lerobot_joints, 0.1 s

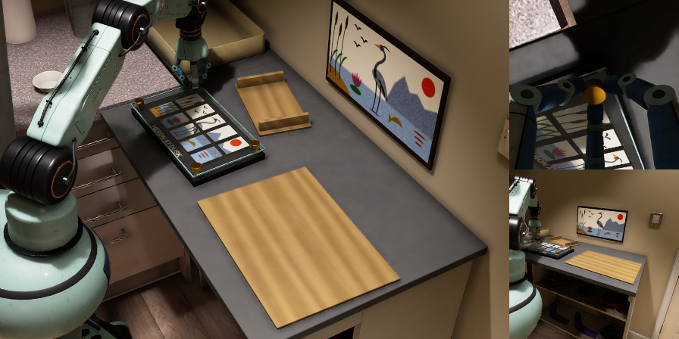R joints -46 52 56 -6 68 89, 447 469 51, -1 -1 -100, 75 -66 0, 23, tips 0 -20 146, 18 9 146, -16 11 146. Torso joints 286. Base. Camera -19 -1202 1171, 28 71 -64, 93 -36 0
{"j1.pos": -45.7, "j2.pos": 51.9, "j3.pos": 56.3, "j4.pos": -5.5, "j5.pos": 67.7, "j6.pos": 88.9, "grip.pos": 16, "thumb_x.pos": 0.0, "thumb_y.pos": -19.8, "thumb_z.pos": 146.4, "index_x.pos": 17.8, "index_y.pos": 9.2, "index_z.pos": 146.1, "middle_x.pos": -15.9, "middle_y.pos": 10.7, "middle_z.pos": 146.4, "t1.pos": 286.0, "forward.pos": 0.0, "left.pos": 0.0, "turn_left.pos": 0.0}

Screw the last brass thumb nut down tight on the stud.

{"j1.pos": -45.7, "j2.pos": 51.9, "j3.pos": 56.3, "j4.pos": -5.5, "j5.pos": 67.7, "j6.pos": 89.0, "grip.pos": 38, "thumb_x.pos": 0.0, "thumb_y.pos": -39.4, "thumb_z.pos": 146.4, "index_x.pos": 34.8, "index_y.pos": 20.3, "index_z.pos": 146.1, "middle_x.pos": -34.4, "middle_y.pos": 20.2, "middle_z.pos": 146.4, "t1.pos": 285.9, "forward.pos": -0.2, "left.pos": -0.2, "turn_left.pos": 0.0}
